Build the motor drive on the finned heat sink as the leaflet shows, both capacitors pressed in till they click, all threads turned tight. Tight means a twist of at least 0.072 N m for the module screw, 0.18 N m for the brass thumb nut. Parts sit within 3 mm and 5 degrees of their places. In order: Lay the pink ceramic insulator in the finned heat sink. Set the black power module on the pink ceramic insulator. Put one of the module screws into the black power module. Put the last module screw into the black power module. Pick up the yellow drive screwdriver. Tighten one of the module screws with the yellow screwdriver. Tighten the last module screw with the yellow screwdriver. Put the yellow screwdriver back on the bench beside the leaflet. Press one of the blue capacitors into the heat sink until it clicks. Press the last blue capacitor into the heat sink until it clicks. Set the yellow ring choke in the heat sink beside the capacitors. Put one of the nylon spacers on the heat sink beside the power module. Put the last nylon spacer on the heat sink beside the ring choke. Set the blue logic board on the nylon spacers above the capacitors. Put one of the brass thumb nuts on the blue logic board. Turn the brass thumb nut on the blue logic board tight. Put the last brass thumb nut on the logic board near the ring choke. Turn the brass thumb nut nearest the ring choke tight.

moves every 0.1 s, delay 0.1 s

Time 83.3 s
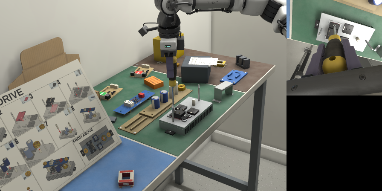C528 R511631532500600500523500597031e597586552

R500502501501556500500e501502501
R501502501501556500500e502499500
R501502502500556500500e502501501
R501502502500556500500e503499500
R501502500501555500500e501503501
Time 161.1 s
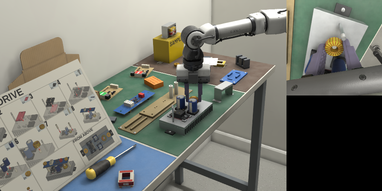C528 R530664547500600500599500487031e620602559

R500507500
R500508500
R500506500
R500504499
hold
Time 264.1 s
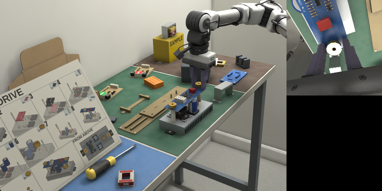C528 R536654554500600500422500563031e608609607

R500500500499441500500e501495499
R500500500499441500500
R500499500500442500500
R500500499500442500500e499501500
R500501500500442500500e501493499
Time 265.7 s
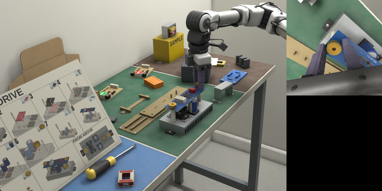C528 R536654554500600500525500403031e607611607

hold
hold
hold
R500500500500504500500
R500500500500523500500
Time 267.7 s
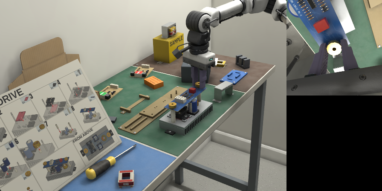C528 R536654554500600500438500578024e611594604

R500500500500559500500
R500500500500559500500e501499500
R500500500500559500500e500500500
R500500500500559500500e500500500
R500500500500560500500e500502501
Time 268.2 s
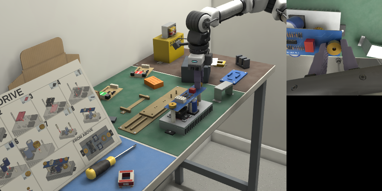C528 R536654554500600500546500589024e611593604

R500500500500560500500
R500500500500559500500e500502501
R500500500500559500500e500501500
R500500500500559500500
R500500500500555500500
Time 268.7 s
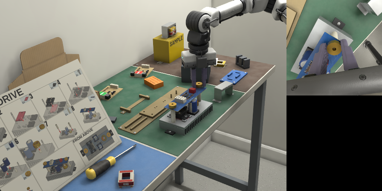C528 R536654554500600500600500504024e611593604

R500500500500536500500
hold
hold
R500500500500500500500
R500500500500500500510
R500500500500500500507
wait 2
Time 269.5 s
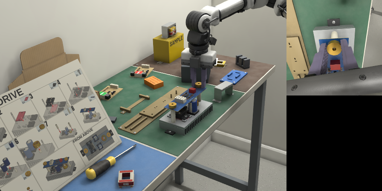C528 R536654554500600500589500454024e612588602

hold
hold
R500500500500496500500
R500500500500477500500e498512505
R500500500500456500500
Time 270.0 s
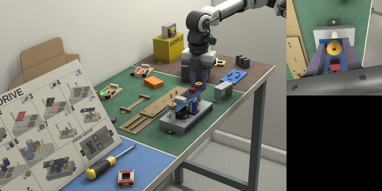C528 R536654554500600500589500454031e612588602

R500500500500444500500
R500500500500441500500
R500500500500441500500
R500500500500441500500e495522505
R500500500500441500500
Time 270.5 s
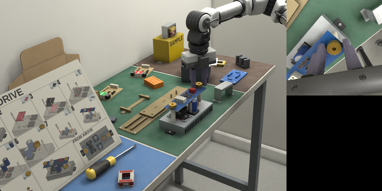C528 R536654554500600500590500544031e610597605

R500500500500441500500
R500500500500442500500
R500500500500442500500
R500500500500441500500
R500500500500441500500
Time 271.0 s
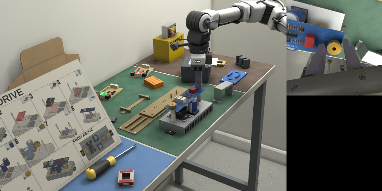C528 R536654554500600500508500600031e608607607

R500500500500441500500e500500500
R500500500500441500500
R500500500500441500500
R500500499500441500500e501497500
R500500500500442500500
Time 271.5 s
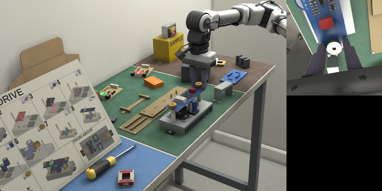C528 R536654554500600500418500557031e607610607

R500499500500442500500
R500500500499441500500e499500499
R500501500500441500500e502492499
R500500500500441500500
R500500500500441500500e497507500
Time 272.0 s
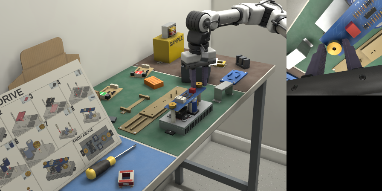C528 R536654554500600500409500458031e608608607

R500500500500441500500e500496499
R500500500500442500500
R500499500500442500500
R500500500500445500500
R500501500500464500500
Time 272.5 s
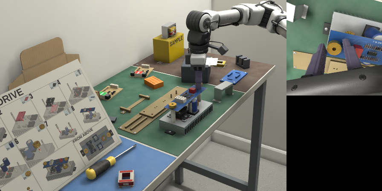C528 R536654554500600500490500401031e607610607

R500500500500485500500
hold
R500500500500500500482
hold
hold
hold
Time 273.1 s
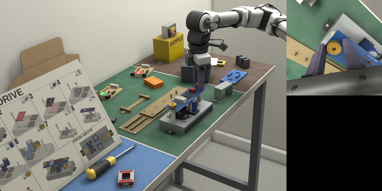C528 R536654554500600500522500403031e607613607

hold
hold
R500500500500504500500
R500500500500524500500
R500500500500545500500
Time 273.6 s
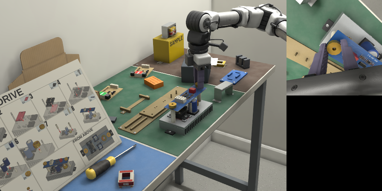C528 R536654554500600500521500402025e607612607

R500500500500556500500
R500500500500558500500
R500500500500559500500
R500500500500559500500
R500500500500559500500
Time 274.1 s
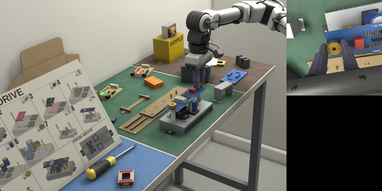C528 R536654554500600500435500424025e609605606

R500500500500559500500
R500500500500560500500
R500500500500560500500
R500500500500559500500
R500500500500559500500e502490497
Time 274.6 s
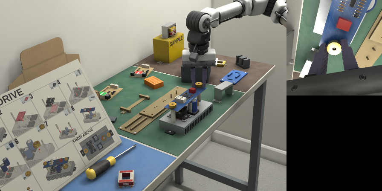C528 R536654554500600500400500509025e611596604

R500500500500559500500e500497499
R500500500500559500500e500498499
R500500500500559500500e500502501
R500500500500559500500
R500500500500559500500e499503501
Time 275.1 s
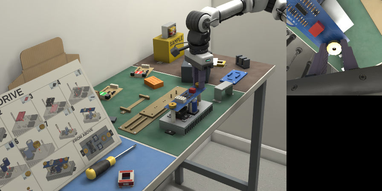C528 R536654554500600500467500594025e611593604

R500500500500559500500e499501500
R500500500500559500500e500503501
R500500500500559500500e500500500
R500500500500559500500e500498499
R500500500500559500500e500501501
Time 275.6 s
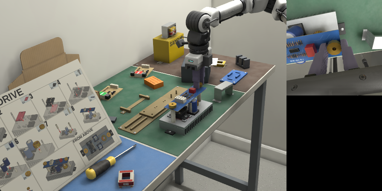C528 R536654554500600500565500576025e611594604

R500500500500559500500e501498500
R500500500500559500500e500503501
R500500500500559500500e500500500
R500500500500556500500
R500500500500536500500
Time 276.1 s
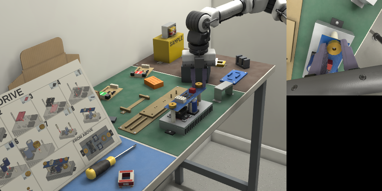C528 R536654554500600500598500482025e611594604

R500500500500515500500
hold
hold
R500500500500499500510
R500500500500499500507
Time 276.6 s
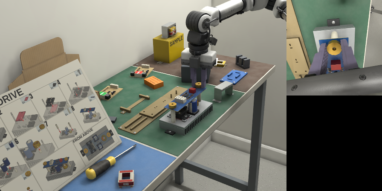C528 R536654554500600500587500451025e612590603

R500500500500500500500
hold
hold
hold
R500499500500496500500
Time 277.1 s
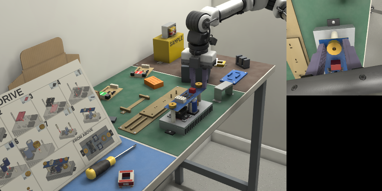C528 R536654554500600500587500451032e612590603

R500499500500478500500
R500500500500459500500
R500501500500448500500e496521506
R500500500500445500500
R500500500500445500500
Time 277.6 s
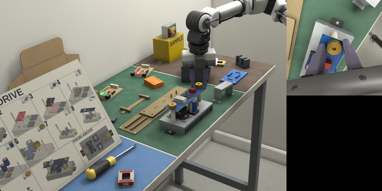C528 R536654554500600500600500507032e611595604

R500500500500445500500
R500500500500445500500
R500500500500445500500e496517503
R500500500500445500500
R500500500500445500500
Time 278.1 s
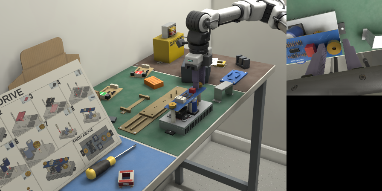C528 R536654554500600500550500587032e609604606

R500500500500445500500
R500500499500445500500e499505501
R500500500500445500500e501498500
R500500500500445500500
R500500500500445500500e500504501
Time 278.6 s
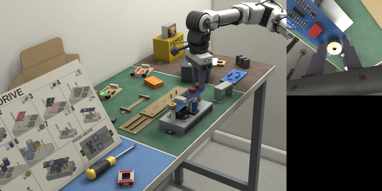C528 R536654554500600500456500590032e608608607

R500500500500445500500e501497500
R500500500500445500500
R500500500500445500500
R500500500499445500500e501499500
R500501500500445500500e502492499
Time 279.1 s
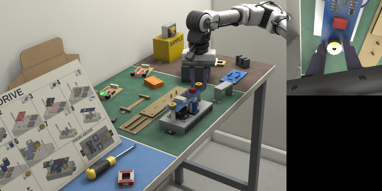C528 R536654554500600500401500514032e607610607

R500500500500445500500
R500500500500445500500e498505500
R500500501500445500500e502496500
R500500500500445500500
R500499500500445500500
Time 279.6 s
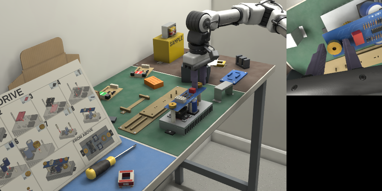C528 R536654555500600500433500426032e608609607

R500500500500445500500e498501499
R500501500500445500500e501493499
R500500500500449500500
R500500500500467500500
R500500500500486500500
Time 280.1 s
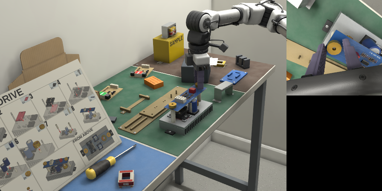C528 R536654554500600500519500402032e608609607

hold
R500500500500500500482
R500500500
hold
hold
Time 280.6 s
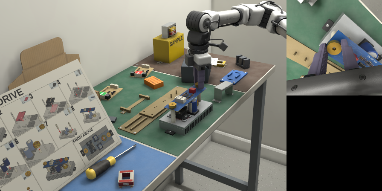C528 R536654554500600500524500403025e608610607

R500500500500504500500
R500500500500524500500
R500500500500545500500
R500500500500556500500
R500500500500559500500
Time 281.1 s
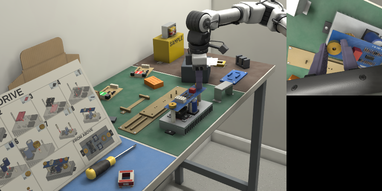C528 R536654554500600500483500401025e608607607

R500500500500559500500
R500500500500559500500
R500500500500559500500
R500500500500559500500
R500500500500559500500
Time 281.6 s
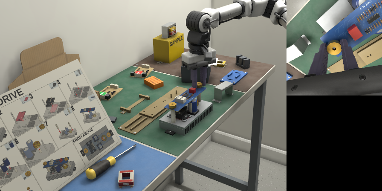C528 R536654554500600500406500465025e610599605

R500500500500559500500e502488496
R500500501500559500500e501495498
R500500500500559500500e500497499
R500500500500559500500e500502501
R500500500500559500500
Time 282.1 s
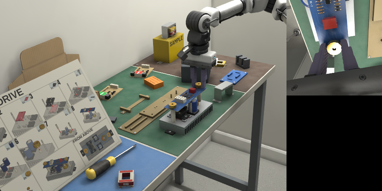C528 R536654554500600500417500555025e611593604

R500500500500559500500e500503501
R501500500500560500500e500501500
R501500500500559500500e499504501
R501500500500559500500e500500500
R500500500500559500500e500497499
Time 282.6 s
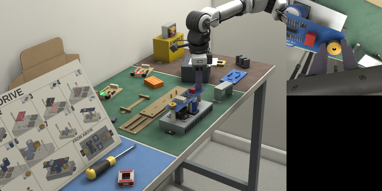C528 R536654554500600500516500599025e611593604

R500499500500559500500e499501500
R501499500500559500500e500498499
R501499500500559500500e500503501
R501499500500559500500e501499500
R500499500500559500500e500502501
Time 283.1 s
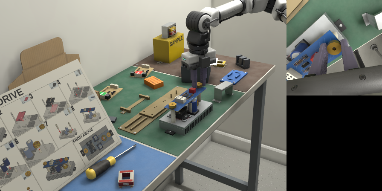C528 R536654554500600500594500535025e611593604

R500499500500559500500e499501500
R500499500500556500500
R500499500500536500500
R500499500500515500500
hold
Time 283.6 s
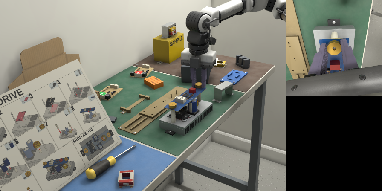C528 R536654554500600500589500454025e611592603

hold
hold
hold
hold
R500498500
hold
hold
R500498500500500500510
R500498500500500500507
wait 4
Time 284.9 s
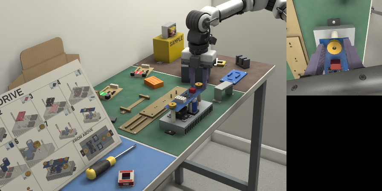C528 R536653554500600500588500453031e612591603

R500501500500488500500
R500501500500468500500
R500500500500452500500e496520506
R500500500500446500500
R500500500500445500500
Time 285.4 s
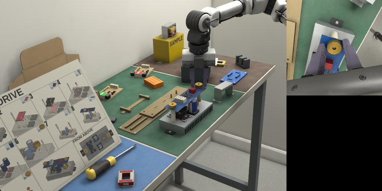C528 R536654554500600500600500499032e611595604

R500500499500445500500
R500500499500445500500
R500500500500445500500
R500500500500445500500e496518503
R500500500500445500500
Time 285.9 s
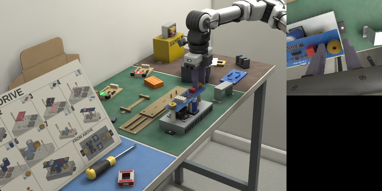C528 R536654554500600500557500582032e609604606

R500500500500445500500
R500500500500445500500e500501500
R500500500500446500500e500496499
R500500500500446500500
R500500500500445500500e499502500
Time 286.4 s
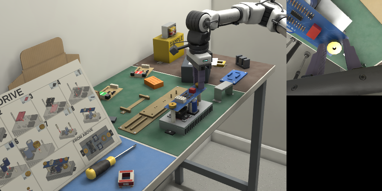C528 R536654554500600500464500593032e608608607

R500500500500445500500e502495500
R500500500500445500500
R500500500500445500500
R500500500500445500500e500501500
R500500500500445500500e501494499
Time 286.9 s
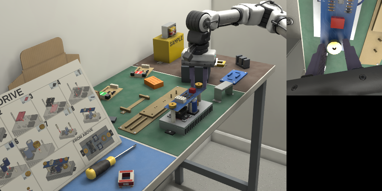C528 R536654554500600500403500523032e607609607

R500500500500445500500
R500500500499445500500e500502500
R500500500499446500500e501495499
R500500500500446500500
R500499500500445500500
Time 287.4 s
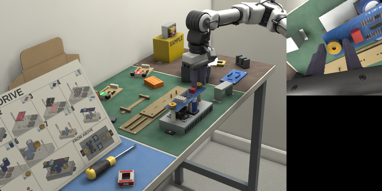C528 R536654554500600499426500433032e608608607

R500500500500445500500e500500500
R500500501500445500500e501494499
R500500500500445500500
R500500500500457500500
R500501500500478500500
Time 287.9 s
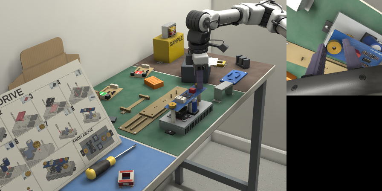C528 R536653554500600500505500400032e608609607

R500500500
R500500500500499500500
hold
hold
R500500500500501500482
hold
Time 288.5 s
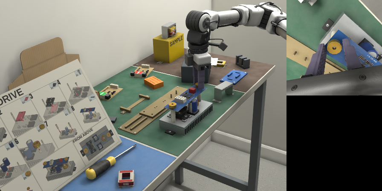C528 R536654554500600499525499403032e607611607

hold
hold
hold
hold
hold
hold
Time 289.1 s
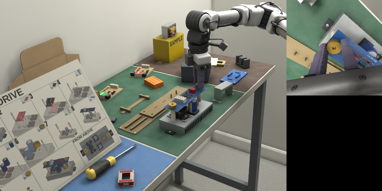C528 R536654554500600499524499403025e607611607

R500500500500512500500
R500500500500534500500
R500500500501552500500
R500500500501558500500
R500500500500559500500
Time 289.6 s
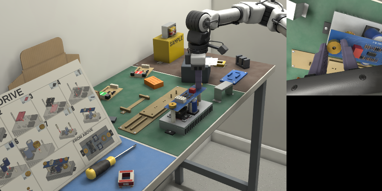C528 R536654554500600500473500404024e608607607

R500500500500559500500
R500500500500559500500
R500500500500559500500
R500500500500559500500
R500500500500559500500
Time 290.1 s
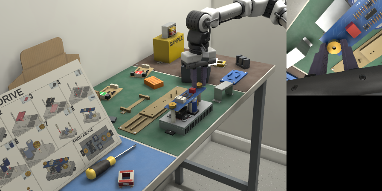C528 R536654554500600500403500475024e610599605

R500500500500559499500e501490497
R500500500500559499500e500496499
R500500500500559500500e500500500
R500500500500559500500e499501500
R500500500500559500500
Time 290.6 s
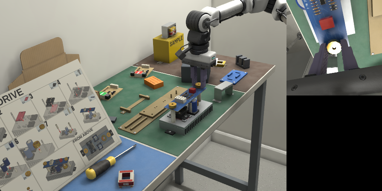C528 R536654554500600500430500571024e611594604

R500500500500559500500e499499499
R500500500500560499500e499501500
R500499500500560499500e499501500
R500499500500559500500e500500500
R500499500500559500500e501497499
